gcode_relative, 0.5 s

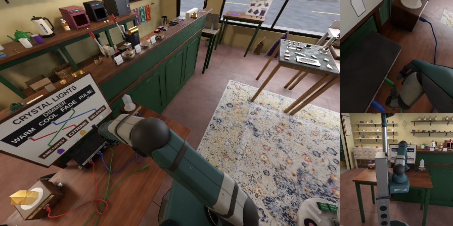R 209 626 863, -48 45 -75, 74 -24 -62, 17, tips 18 25 106, 17 68 107, 7 44 67. Base. Camera 13 193 1577, 60 16 -78, 25 -97 0

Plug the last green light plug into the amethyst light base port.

G91 G1 X-8.8 Y-88.0 Z35.1 A1.6 B-3.1 C7.7 S14.3
M100 (thumb) -0.1 1.3 0.1
M100 (index) 0.0 -3.0 0.8
M100 (middle) -1.1 0.0 5.1
